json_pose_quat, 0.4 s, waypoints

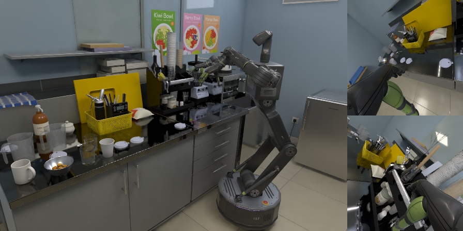R 470 -433 324, 34 -7 -94, 94 6 34, 69, tips 15 -10 124, 15 104 124, 6 44 74, -10 40 66, -21 39 60. L 425 225 391, 0 0 -100, -100 0 0, 96, tips 15 12 123, 21 -106 124, 4 -106 125, -13 -107 122, -28 -104 102. Base. Camera 641 1730 707, 1 -94 -33, -100 -1 2
{"right": {"position": [0.470, -0.433, 0.324], "rotation": [0.150, 0.680, 0.711, 0.096], "gripper": 0.069, "thumb": [0.015, -0.010, 0.124], "index": [0.015, 0.104, 0.124], "middle": [0.006, 0.044, 0.074], "ring": [-0.010, 0.040, 0.066], "little": [-0.021, 0.039, 0.060]}, "left": {"position": [0.425, 0.225, 0.391], "rotation": [0.000, 0.707, -0.708, 0.000], "gripper": 0.096, "thumb": [0.015, 0.012, 0.123], "index": [0.021, -0.106, 0.124], "middle": [0.004, -0.106, 0.125], "ring": [-0.013, -0.107, 0.122], "little": [-0.028, -0.104, 0.102]}, "base": [0.000, 0.000, 0.000]}

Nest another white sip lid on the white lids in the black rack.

{"right": {"position": [0.510, -0.306, 0.250], "rotation": [0.112, 0.746, 0.655, 0.054], "gripper": 0.071, "thumb": [0.015, -0.013, 0.123], "index": [0.015, 0.106, 0.124], "ring": [-0.010, 0.040, 0.065], "little": [-0.021, 0.039, 0.059]}, "left": {"position": [0.427, 0.226, 0.390], "rotation": [0.001, 0.707, -0.708, -0.001]}}
